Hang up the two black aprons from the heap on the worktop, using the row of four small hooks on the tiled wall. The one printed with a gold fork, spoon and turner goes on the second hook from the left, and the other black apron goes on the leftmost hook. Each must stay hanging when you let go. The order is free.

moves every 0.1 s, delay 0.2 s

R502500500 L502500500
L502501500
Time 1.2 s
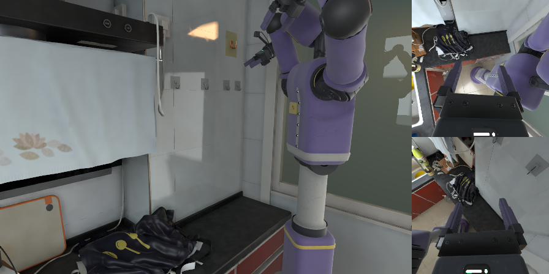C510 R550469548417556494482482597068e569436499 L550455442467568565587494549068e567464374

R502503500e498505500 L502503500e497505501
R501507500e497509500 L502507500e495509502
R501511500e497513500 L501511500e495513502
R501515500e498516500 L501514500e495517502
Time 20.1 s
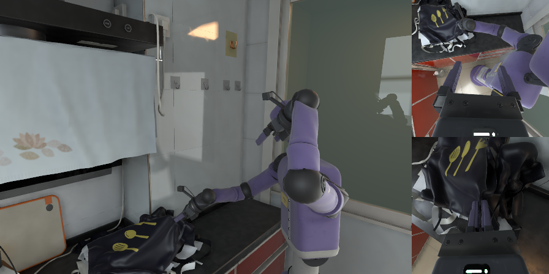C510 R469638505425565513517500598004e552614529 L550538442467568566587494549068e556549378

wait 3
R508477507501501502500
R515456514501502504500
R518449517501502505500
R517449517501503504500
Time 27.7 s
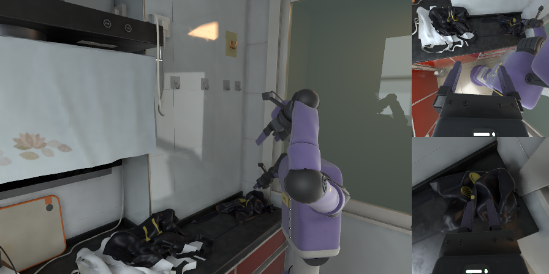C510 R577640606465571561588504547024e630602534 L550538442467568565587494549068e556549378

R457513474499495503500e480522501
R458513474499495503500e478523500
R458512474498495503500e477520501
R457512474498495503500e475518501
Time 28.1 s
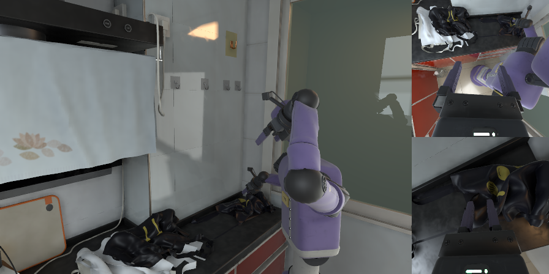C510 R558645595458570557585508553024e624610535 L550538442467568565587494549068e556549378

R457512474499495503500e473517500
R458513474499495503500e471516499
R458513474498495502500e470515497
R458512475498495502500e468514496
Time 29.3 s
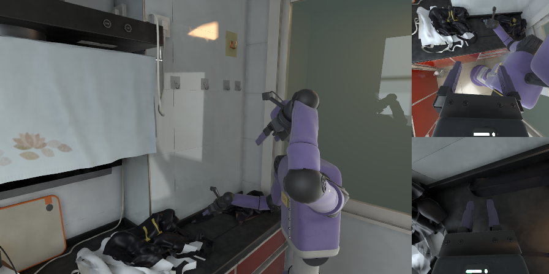C510 R501663563440567543570520568024e584628528 L550538442467568565587494549068e556549378

R502499500
hold
hold
hold
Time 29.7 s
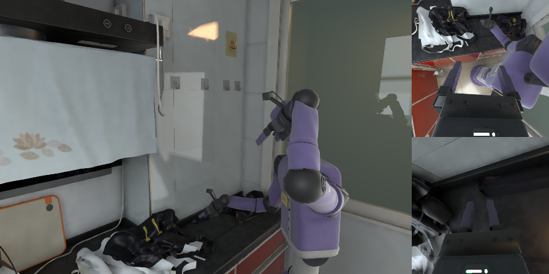C510 R498664561439567542570520569024e581629527 L550538442467568565587494549068e556549378

R501500500
hold
hold
R486506507
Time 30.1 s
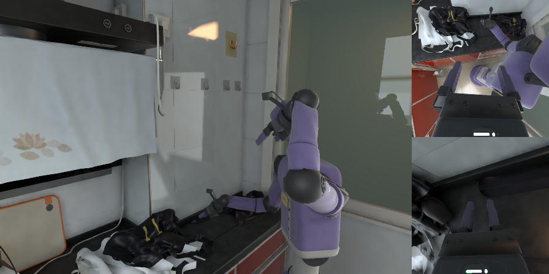C510 R498664561439567542570520569024e581629527 L550538442467568565587494549068e556549378

R471513513
R472515512
R482515508
R490515505
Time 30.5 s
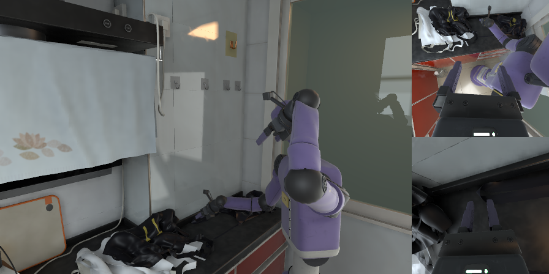C510 R491667564439567542570520569024e573627528 L550538442467568565587494549068e556549378

R495514503
R499508501
hold
R501500499
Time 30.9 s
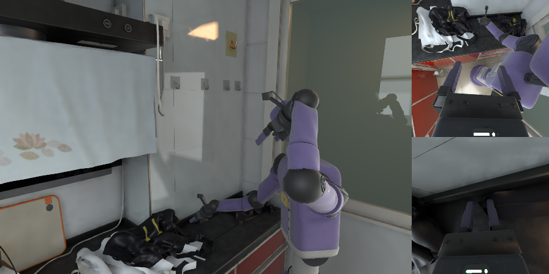C510 R485674567439567542570520569024e563623527 L550538442467568565587494549068e556549378

hold
hold
hold
hold
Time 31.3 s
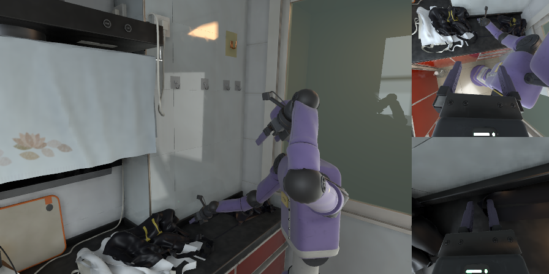C510 R485675567439567542570520569024e562623527 L550538442467568565587494549068e556549378

R502498499
R502497499
hold
R502498499
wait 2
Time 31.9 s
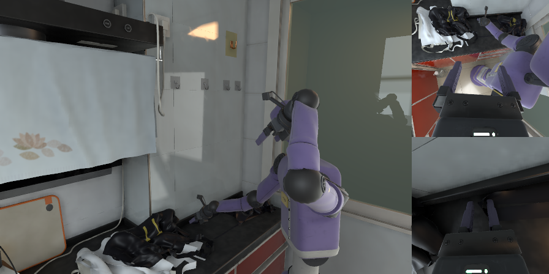C510 R485675567439567542570520569024e563623527 L550538442467568565587494549068e556549378

R501499499500500500476
hold
hold
hold
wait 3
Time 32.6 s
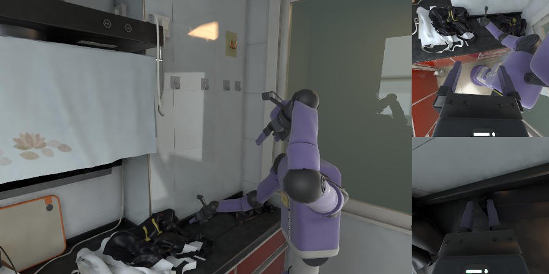C510 R485675567439567542570520569021e563623527 L550538442467568565587494549068e556549378

hold
hold
hold
R502496500 L502498499
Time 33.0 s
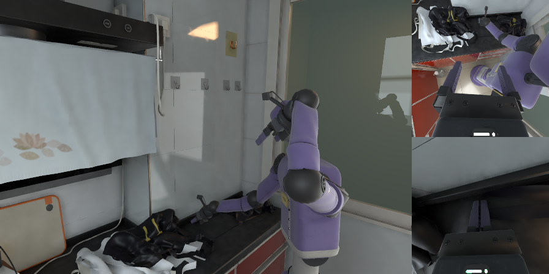C510 R485675567439567542570520569002e563623527 L550538442467568565587494549068e556549378

R501491500e499489505 L502493499e498494501
R501484499e498478509 L502485500e498487501
R502477499e499473509 L502479500e498481502
R502473499e501472510 L502474499e498478504
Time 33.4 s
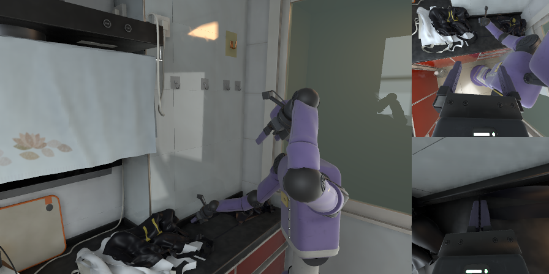C510 R485673567439567542570520569002e563622528 L550536442467568565587494549068e556548379

R501474499e500473508 L502475499e498479504
R501478499e498475505 L501479499e499481502
R501481499e497477502 L501482499e499484500
R502481499e497478501 L501482499e499484500
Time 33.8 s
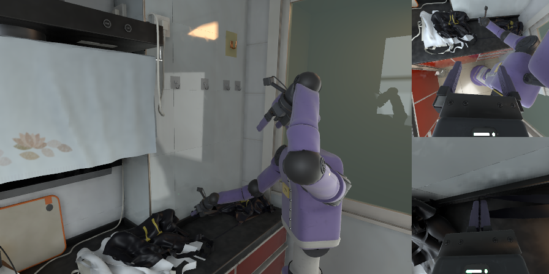C510 R485664567439567542570520569002e564610532 L550527442467568565587494549068e555538380

R502480499e497477501 L502482499e499483500
R502479499e496476501 L502481499e499482500
R502479499e496475501 L501480499e499482500
R501479499e496475502 L501479499e499481501
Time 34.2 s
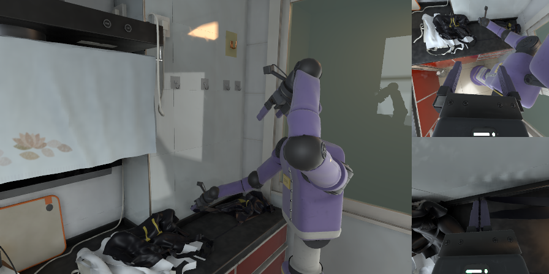C510 R485655567439567542570520569002e564600534 L550518442468568565587494549068e556530380

R501481499e495476501 L501482499e499484500
R502488499e492479497 L501489499e499489498
Re493488497
hold
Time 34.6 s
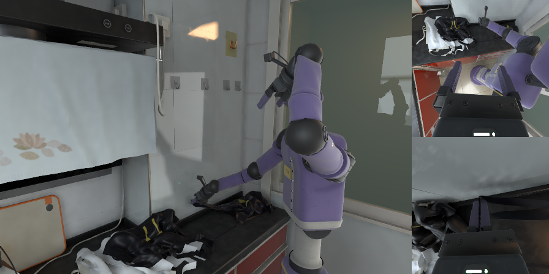C510 R485646567439567542570520569002e563589535 L550509442468568565587494549068e556522380

hold
hold
hold
R508479500497503505500
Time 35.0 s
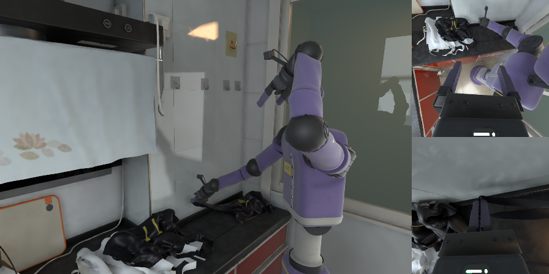C510 R485646567439567542570520569002e562587535 L550508442467568565587494549068e556521380

R514459500494507509500
R518450500494509511500
R518447501494509512500
R517445501494509513500
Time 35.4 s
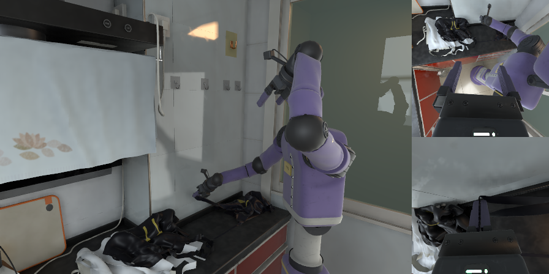C510 R488635568436564543572530562002e570586541 L550508442468568566587494549068e556521380

R517445500493510513500e523486515
R517446500493510513500
R518446501494510513500
R518445502494510513500
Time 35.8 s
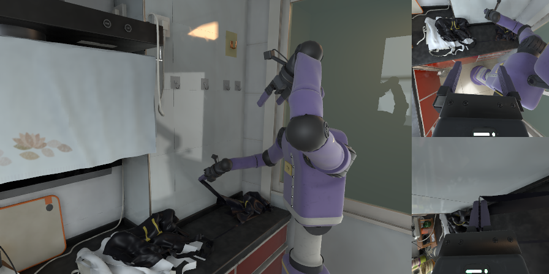C510 R496611568431556546572550548002e583579551 L550508442468568565587494549068e556521380

R518445502493510512500e513493504
R517445502493511512500
R516445503494511513500
R514445503494510513500
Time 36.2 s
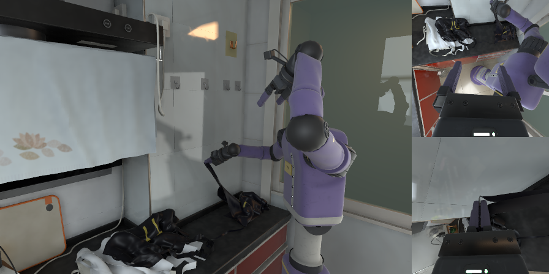C510 R503588569429548551568567532002e591573554 L550508442468568565587494549068e556521380

R513445504494510513500
R512444505494509511500
R510444505495508509500
R508444506496507509500
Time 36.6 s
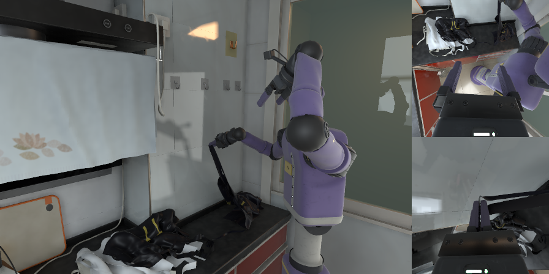C510 R509564570429540558557580515002e591572555 L550508442467568565587494549068e556521380

R507444507496507509500
R506444507496507509500
R505444507496506508500
R504444507496506508500
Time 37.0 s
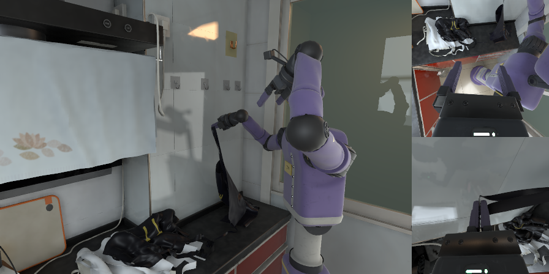C510 R511543573430536562549587505002e585561559 L550508442467568565587494549068e556521380

R504444507496506509500
R504444507496506509500
R504445507496507509500
R504445507497507509500
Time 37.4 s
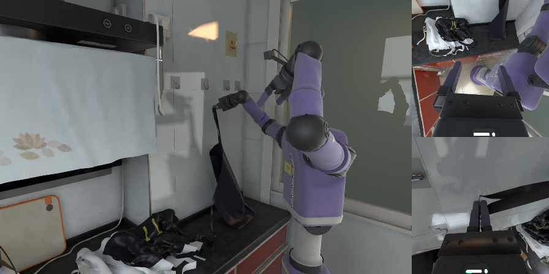C510 R512519577432532566538592495002e583541561 L550508442467568565587494549068e556521380

R504445507497506508500e496457484
R503444507496506508500e492459479
R503445507496506508500
R503461504498504506500
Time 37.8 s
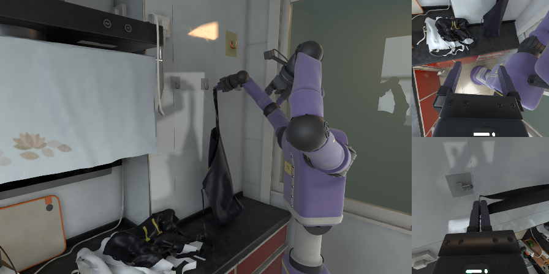C510 R514492581436528572524596484002e584520556 L550508442467568565587494549068e556521380

R502484501
R501497500501501501500
hold
hold
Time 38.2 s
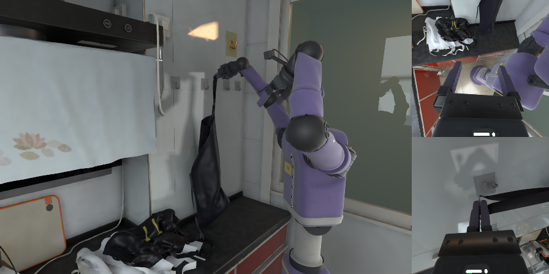C510 R514479583438526574517597480002e581508548 L550508442467568565587494549068e556521380

R502500499
hold
hold
hold
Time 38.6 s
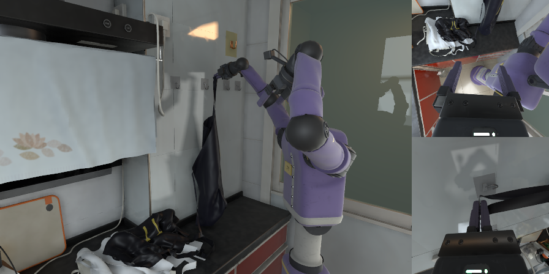C510 R514479583438526574517597481002e581509548 L550508442467568565587494549068e556521380

hold
hold
hold
hold
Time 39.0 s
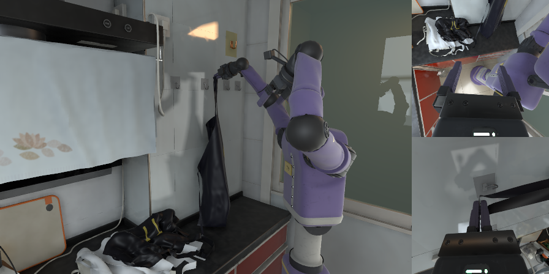C510 R514479583438526574517597481002e581509548 L550508442467568565587494549068e556521380

hold
hold
R502499498500500501500
hold
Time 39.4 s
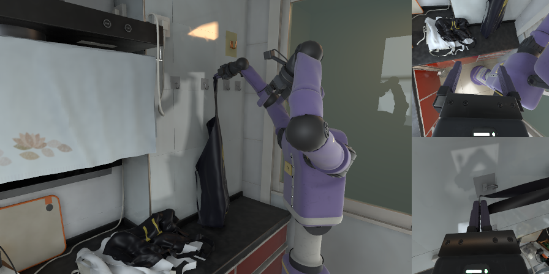C510 R514479583438526574517597481002e581509548 L550508442467568565587494549068e556521380

hold
hold
hold
hold
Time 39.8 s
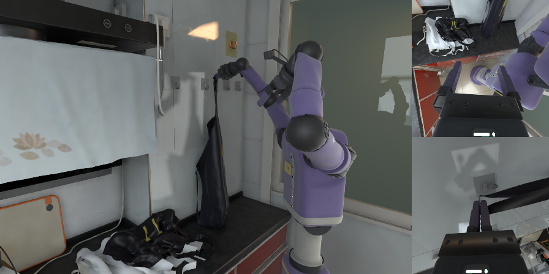C510 R514479583438525574516597480002e581509548 L550508442467568565587494549068e556521380

hold
hold
hold
hold
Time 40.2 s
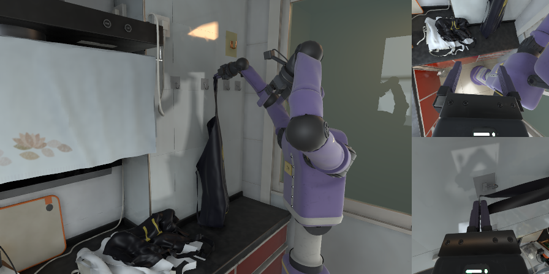C510 R514479583438525574516597480002e581509548 L550508442467568565587494549068e556521380

hold
hold
hold
hold
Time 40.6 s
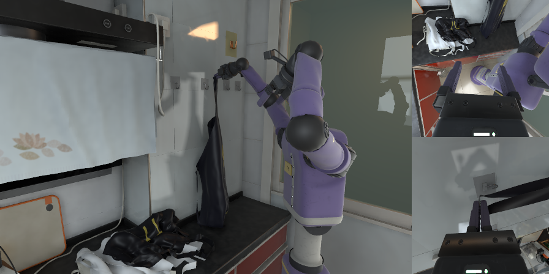C510 R514479583438525574516597480002e581509548 L550508442467568565587494549068e556521380

hold
hold
hold
hold
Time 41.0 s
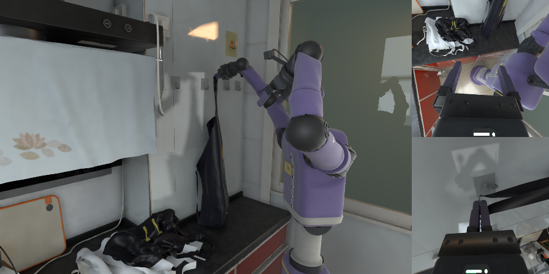C510 R514479583438525574516597480002e581509548 L550508442467568565587494549068e556521380

hold
hold
hold
hold
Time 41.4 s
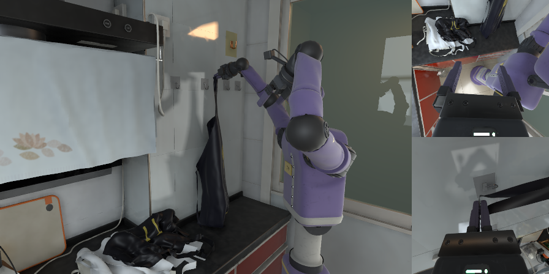C510 R514479583438525574516597480002e581509548 L550508442467568565587494549068e556521380

hold
R498508512
R495516525
R490514521
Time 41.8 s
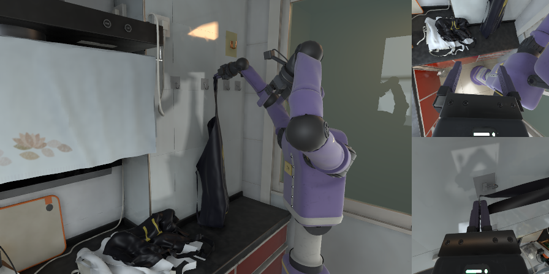C510 R514480584438525574516597481002e581509548 L550508442467568565587494549068e556521380

R487507510
R485502503
R484500500
R485499500
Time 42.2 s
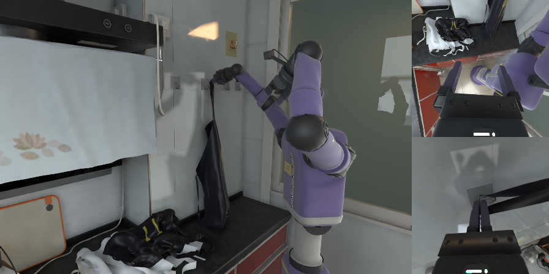C510 R508485592438526574516597480002e579512550 L550508443467568565587494549068e556521380

R486500501
R488501499
R489503496
R492508496
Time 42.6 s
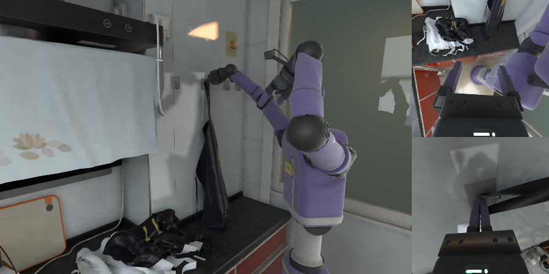C510 R501485593438526574516597480002e573509546 L550508442467568565587494549068e556521380

R495512498
R498514501
R500514502
R503508501 L503499501
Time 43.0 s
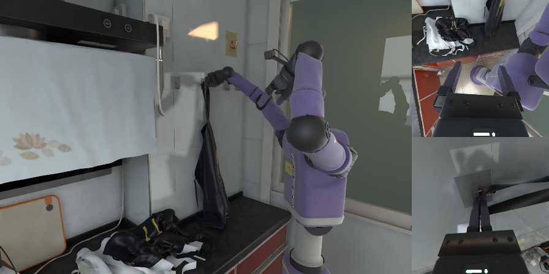C510 R498488591438525575516597481002e571510546 L550508442467568566587494549068e555521380

hold
hold
hold
hold
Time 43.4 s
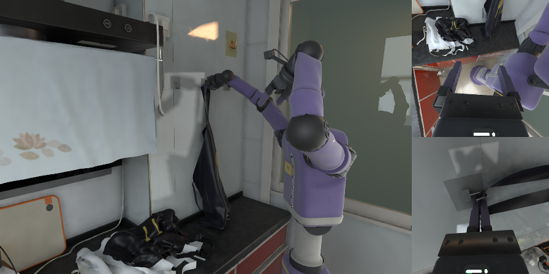C510 R498492592438525574516597481002e573512549 L550508442467568565587494549068e556521380

hold
hold
hold
hold
